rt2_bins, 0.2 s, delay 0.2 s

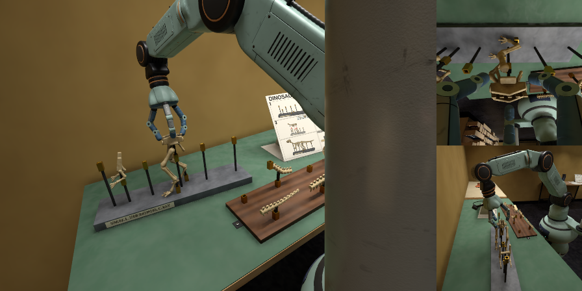R 511 161 210, -32 3 -95, -59 -79 17, 70, tips 0 -44 146, 37 21 147, -37 21 147. Base. Camera -91 310 408, 82 -43 -39, -50 -86 -9

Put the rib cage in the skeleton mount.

0 124 104 131 128 128 128 105 128 128 128 128 128 128 128 128 128 128 128 128
